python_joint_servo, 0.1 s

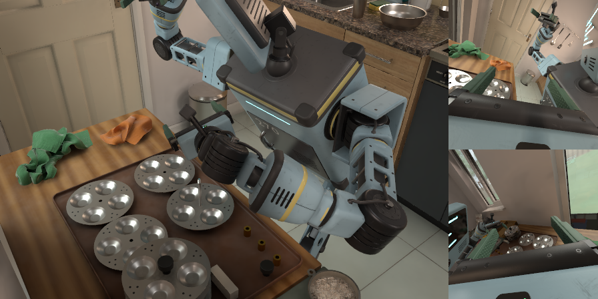R joints 44 82 65 127 -67 68 29, 333 -344 443, 83 55 -7, 53 -83 -16, 110. L joints 123 40 -67 96 -22 61 -42, 467 31 295, -34 -93 -15, -91 29 28, 110. Torso joints 307. Base. Camera 945 683 796, -54 -61 -59, -75 66 0
right.servo_j([0.768, 1.433, 1.134, 2.225, -1.173, 1.190, 0.510])
right.gripper.move(0.110)
left.servo_j([2.140, 0.693, -1.168, 1.669, -0.390, 1.070, -0.742])
left.gripper.move(0.110)
torso.move(0.307)
base.move(0.000, 0.000, 0.000)

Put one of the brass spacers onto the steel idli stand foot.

right.servo_j([0.767, 1.435, 1.133, 2.226, -1.174, 1.188, 0.512])
left.servo_j([2.139, 0.695, -1.168, 1.669, -0.389, 1.071, -0.743])
base.move(0.005, -0.017, -0.017)
